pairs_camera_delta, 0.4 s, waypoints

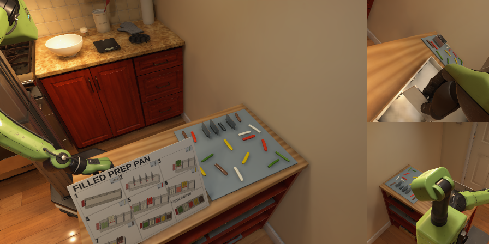R -305 227 865, 16 78 61, 83 -44 34, 0, tips 15 38 124, 24 54 125, 6 51 125, -10 42 57. Base. Camera 830, -1 -72 -69

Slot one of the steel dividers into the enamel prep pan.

position x=+1 y=+1 z=-1 rotation rx=-0.6 ry=+0.4 rz=-0.2 thumb thumb_x=+0 thumb_y=+8 thumb_z=-2 index index_x=-1 index_y=-3 index_z=+0 middle middle_x=-1 middle_y=-5 middle_z=-3 ring ring_x=+0 ring_y=-1 ring_z=+1 | base forward=+0 left=+0 turn_left=+0.0
